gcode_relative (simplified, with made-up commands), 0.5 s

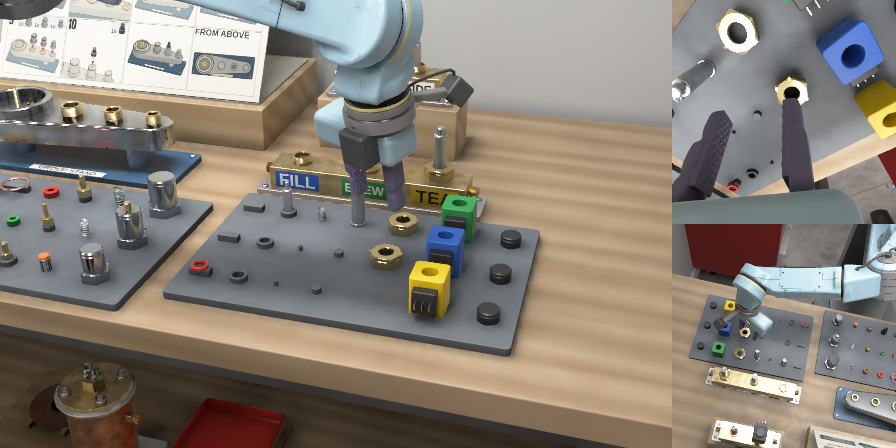R 531 -453 82, 16 -8 -98, -44 -90 0, 42. Camera -237 -680 496, 82 31 -49, 34 -94 -3

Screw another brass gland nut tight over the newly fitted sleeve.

G91 G1 X-20.2 Y-11.8 Z-29.8 A0.3 B0.0 C-1.7 S42.1
